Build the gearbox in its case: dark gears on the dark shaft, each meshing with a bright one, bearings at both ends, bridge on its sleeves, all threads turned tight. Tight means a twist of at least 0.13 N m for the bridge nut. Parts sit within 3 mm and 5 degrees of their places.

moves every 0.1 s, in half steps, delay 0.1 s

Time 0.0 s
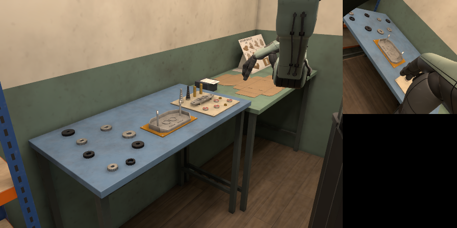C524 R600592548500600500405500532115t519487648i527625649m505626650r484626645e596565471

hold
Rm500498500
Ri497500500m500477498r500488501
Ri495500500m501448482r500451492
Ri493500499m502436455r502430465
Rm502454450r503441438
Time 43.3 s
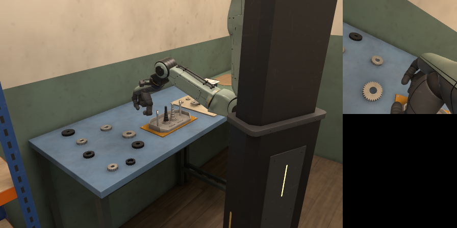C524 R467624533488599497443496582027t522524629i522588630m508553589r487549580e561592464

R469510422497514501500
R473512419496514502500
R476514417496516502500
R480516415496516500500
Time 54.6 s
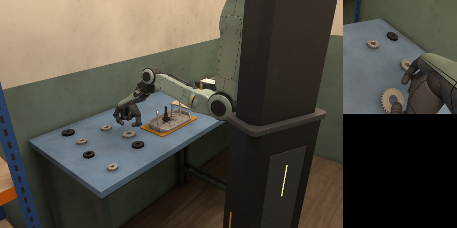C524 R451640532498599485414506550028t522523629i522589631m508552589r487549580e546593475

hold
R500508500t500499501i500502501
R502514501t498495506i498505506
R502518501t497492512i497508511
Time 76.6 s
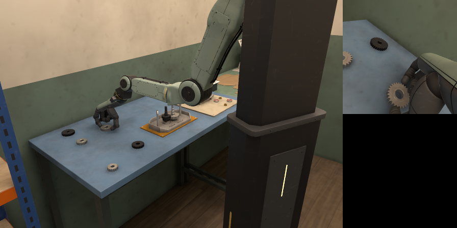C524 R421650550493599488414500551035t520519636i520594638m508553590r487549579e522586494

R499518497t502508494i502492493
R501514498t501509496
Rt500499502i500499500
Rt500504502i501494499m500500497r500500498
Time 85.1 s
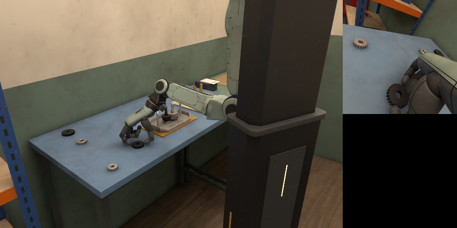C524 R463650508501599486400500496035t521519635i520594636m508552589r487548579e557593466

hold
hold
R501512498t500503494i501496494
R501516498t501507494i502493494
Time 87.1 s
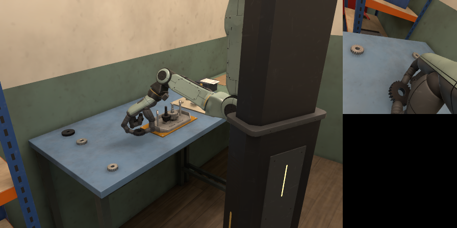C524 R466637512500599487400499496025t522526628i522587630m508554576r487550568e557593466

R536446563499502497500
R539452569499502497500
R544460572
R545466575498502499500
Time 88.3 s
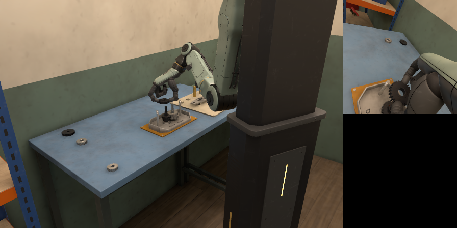C524 R492622556499599486400499500025t522526628i522587630m508554576r487552567e546591489

R505514508
R502504501
hold
hold
R500504500
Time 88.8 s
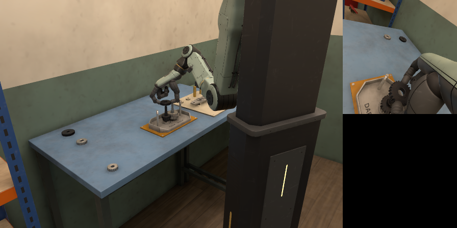C524 R493625557500599486400500501025t522526628i522587630m508554576r487552567e546591490

R500508500
R502510501
R503512499
R501516498
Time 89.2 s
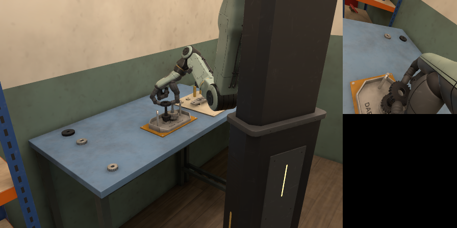C524 R493627557500599486400500501025t522526628i522587630m508554576r487552567e546591490

R500520500
R500524500
R500528500
R500528500
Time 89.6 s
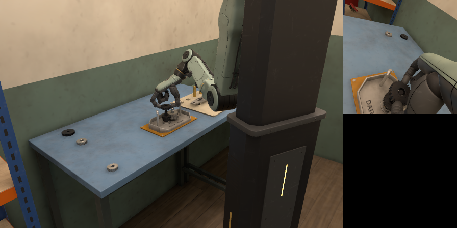C524 R493630557500599486400500501025t522526628i522587630m508554576r487552567e546592489

R500526500
R500522500
R500518500
R500514500
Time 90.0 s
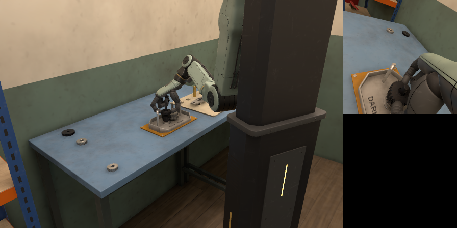C524 R493637557500599486400500501025t522526628i522587630m508554576r487552567e547592488

R500510500
R500506500
hold
hold
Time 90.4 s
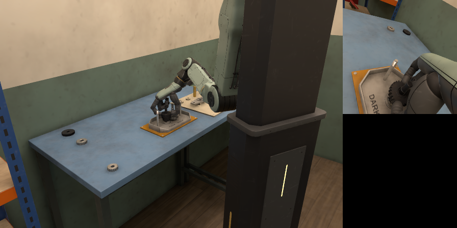C524 R493640557500599486400500501025t522526628i522587630m508554576r487552567e547592488

R500498500t501507498i501493498
R500494500t501500500i500499500
R500494500t500499500i500501500
R500496500
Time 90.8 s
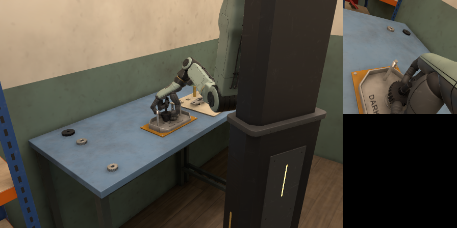C524 R493639557500599486400500501027t522525629i522588631m508554576r487552567e547592488

R500496500t499499499i500500499
R500492500t499499500
R500474500t497496504i499504504
R498454499t499497504m500500501r500499501
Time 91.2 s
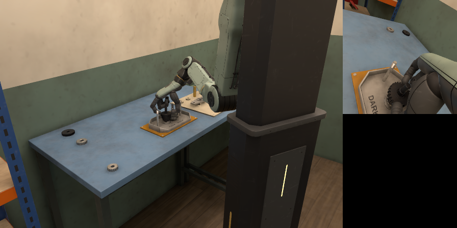C524 R493638557500599487400500501028t522524628i522589630m508554576r487552567e547592488

R489448495t500497503m500499507r500498506
R476452490i500500501r500497508
R450464478498504499500m500500507r500497508
R427476469498506499500m500500507r500499506
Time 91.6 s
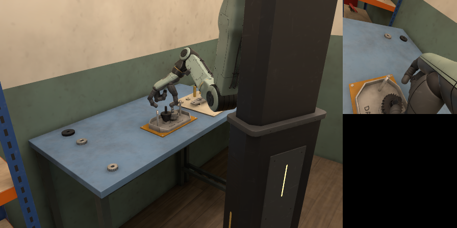C524 R489627556500599487400500502033t521520632i521593634m508553582r487549574e546592489

R414486460500506500500m500500506r500500504
R408492459501508503500
R406498458499510502500m500500502
R408500459499510502500
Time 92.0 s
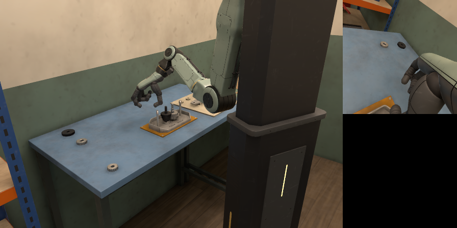C524 R470624547500599486400501507033t521520632i521592635m508553589r487548579e543592487

R407504461501508503500
R406506458501508503500
R406508458501508503500
R406510458501508503500
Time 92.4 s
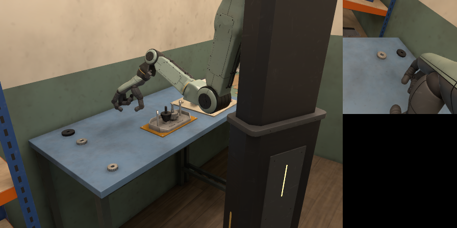C524 R449625538499599486401501514033t521520632i521592635m508553590r487549579e538591486

R408514459501510503500
R407518461501510503500
R407520461501508503500
R408524459499508502500
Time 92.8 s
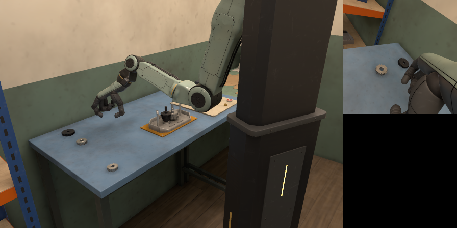C524 R428628529498599486402501520033t521520632i521592635m508553590r487549579e530590487

R409530460501508503500
R415534463501508503500
R426540468501508503500
R439546474502508501500
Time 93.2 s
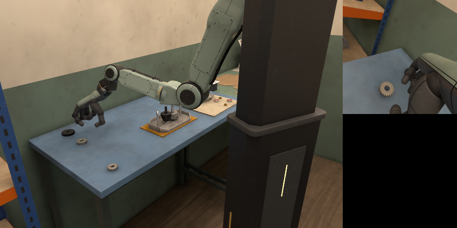C524 R411634521498599486403501525033t521520632i521592635m508553590r487549579e519587488

R461546483
R481538493501502503500
R494524499501502503500
hold
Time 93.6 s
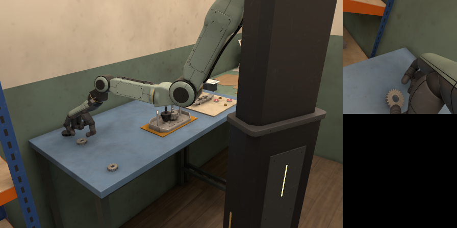C524 R401644517497599486404501529033t521520632i521592635m508553590r487549579e513584487

hold
R501522503t501502497i501498497
R500542504t500502500i500498500
R501542503t500506499i500495499m500500497r500500498
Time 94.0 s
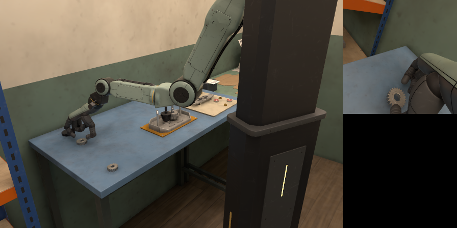C524 R401647517497599487404501529031t521521631i522591633m508553590r487549579e512584487

R501528503t500501501i500499500m500499500r500500501
R502514501t500503499i500497498m500500499r500500499
R503506499t501504499i501496498m500500496r500500497
Rm500500496
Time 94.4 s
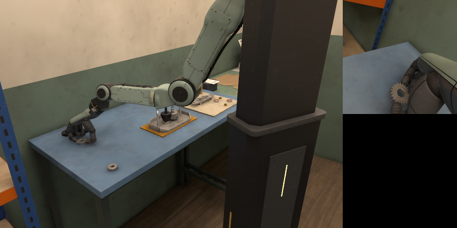C524 R401652518496599487404500529026t522525631i522588632m508552588r487549579e512584488

Rt500497499i500504499m500500503r500500502
Rt500497500i501497499m500500504
R500504500t500503499i501491497m500500501r500500501
R500504500t501510496i502484495m500500496r500500496
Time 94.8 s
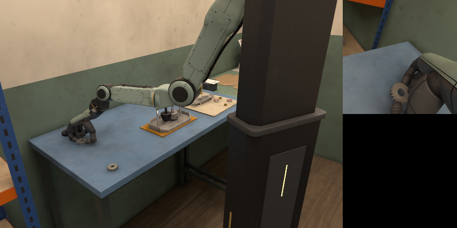C524 R401653518496599487404500529025t522525629i523585631m508552589r487548579e512584488

R500504500t501512496i502487495r500500496
Rt501514496i502487495m500500496r500500496
Rt501509498i502491497m500500496r500500497
Rt501509498i502489497m500500496r500500497
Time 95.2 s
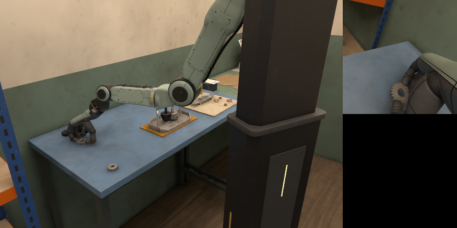C524 R401653518496599487404500529021t522527628i523582630m508552584r487549575e512584488

Rt500510497i502487496m500500496r500501497
Rt500512497i502486495m500500496r500501497
Rr500501497
R501502498m500501497r500501497
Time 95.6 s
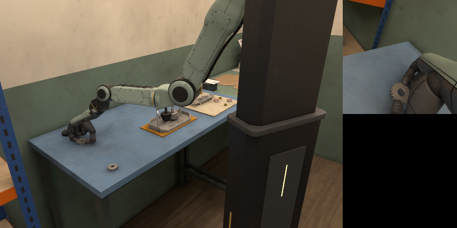C524 R401653518496599487404500529021t522527629i523582630m508552578r487550570e512584488

R501488498
R504468500
R515446510500502500500t501510496i502487495m500501499r500502499
R536434518500506500500t500506497i501490497
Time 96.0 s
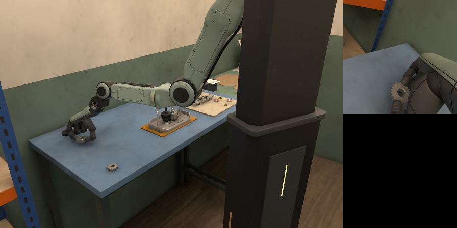C524 R402648518496599487404500529021t522527629i523582630m508553576r487550568e513584488

R559434527500508500500t501507497i502489496
R575442538500510500500t500509497i502488496
R587450542498510499500t500510497i502486495
R592458546498510499500t500511496i502485494
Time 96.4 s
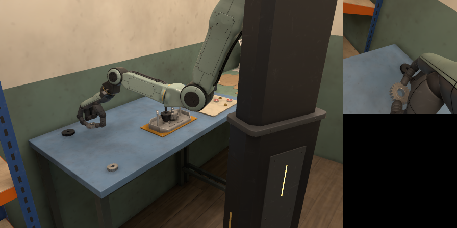C524 R413636523494599487406499535022t523527629i523583631m508554575r487552567e522588486

R593466547499510497500
R595470545499512497500
R596474546501512498500
R598478547501510498500
